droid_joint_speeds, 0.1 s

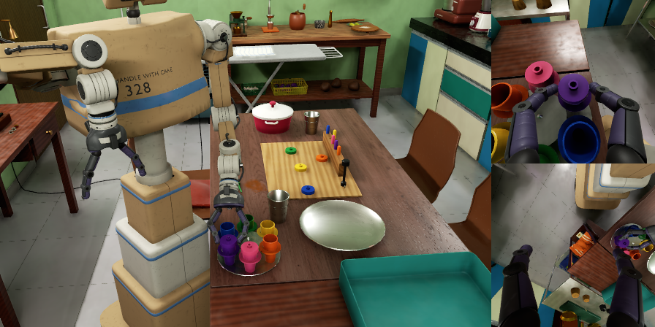R joints 116 43 -101 129 -84 19 85, 309 -270 361, 0 0 -100, 0 100 0, 126, tips 0 -74 146, 0 74 147. L joints 0 4 -35 87 -9 -31 94, 396 -1 90, 59 -54 -60, -67 -74 0, 47, tips 0 33 146, 0 -31 146. Torso joints 614. Base. Camera 1178 -628 882, -65 59 -48, 68 74 -2

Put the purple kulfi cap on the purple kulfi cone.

[0.00, 0.00, 0.00, 0.02, 0.00, 0.00, 0.01, 0.00, 0.000, 0.000, 0.000, 0.000, 0.000, 0.000, -0.01, 0.00, 0.00, 0.01, 0.01, 0.00, 0.00, 0.58, 0.000, 0.000, 0.000, 0.000, 0.000, 0.000, 0.000, 0.000, 0.000, 0.00]
